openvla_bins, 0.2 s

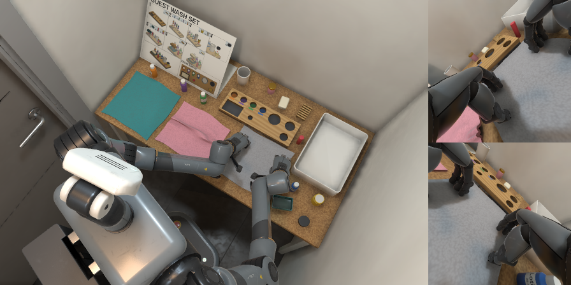R 248 114 1445, 0 36 93, 38 -86 33, 55, tips 17 11 124, 27 82 124, 6 82 124, -16 83 121. L 103 35 1476, 0 35 94, -65 71 -27, 55, tips 17 -11 123, 27 -82 125, 6 -83 124, -16 -83 121. Base. Camera 1408, 0 -36 -93

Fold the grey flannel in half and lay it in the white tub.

128 128 129 128 128 128 111 128 136 128 127 121 128 128 121 128 129 121 129 128 128 128 128 128 128 115 128 121 128 128 136 128 128 135 128 129 135 128 128 128 128
